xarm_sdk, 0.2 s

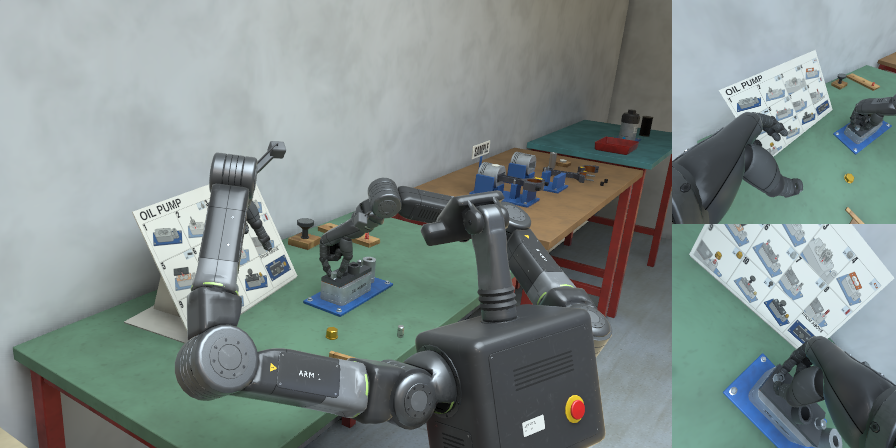R 595 53 82, -1 -1 -100, 80 60 -1, 0, tips 15 36 124, 16 59 125, 7 44 67, -9 40 60, -21 39 54. L 457 331 260, 8 -50 -86, -99 -17 1, 70, tips 15 -4 125, 24 -89 126, 6 -89 126, -10 -40 66, -22 -39 60. Base. Camera -636 844 714, 80 -51 -33, -52 -85 5
right.set_servo_cartesian([595.3, 52.8, 81.9, -179.4, 0.0, 126.7])
right.set_gripper_position(3)
right.move_thumb(15.3, 36.4, 124.2)
right.move_index(16.3, 59.4, 125.3)
right.move_middle(6.8, 44.2, 67.3)
right.move_ring(-9.4, 40.2, 59.7)
right.move_little(-20.9, 39.5, 54.2)
left.set_servo_cartesian([456.9, 331.5, 259.9, 179.6, -30.1, -80.1])
left.set_gripper_position(620)
left.move_thumb(14.7, -4.3, 124.7)
left.move_index(23.9, -89.3, 125.5)
left.move_middle(6.3, -89.4, 125.6)
left.move_ring(-10.2, -40.4, 66.3)
left.move_little(-21.6, -38.6, 59.6)
base.move(0.0, 0.0, 0.0)

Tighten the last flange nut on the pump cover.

right.set_servo_cartesian([596.2, 53.0, 82.0, -179.3, 0.2, 101.5])
right.set_gripper_position(0)
right.move_thumb(16.1, 46.9, 120.7)
right.move_index(17.7, 47.0, 120.8)
right.move_middle(6.8, 44.1, 65.7)
right.move_ring(-10.0, 40.8, 58.0)
right.move_little(-20.7, 40.0, 53.1)
left.set_servo_cartesian([457.0, 331.4, 259.7, 179.7, -30.1, -80.1])
left.set_gripper_position(622)
left.move_thumb(14.9, -3.6, 124.6)
left.move_index(23.9, -89.1, 125.5)
left.move_middle(6.2, -89.3, 125.6)
left.move_ring(-10.3, -40.6, 66.0)
left.move_little(-21.1, -39.1, 59.3)
base.move(-0.1, 0.0, 0.0)
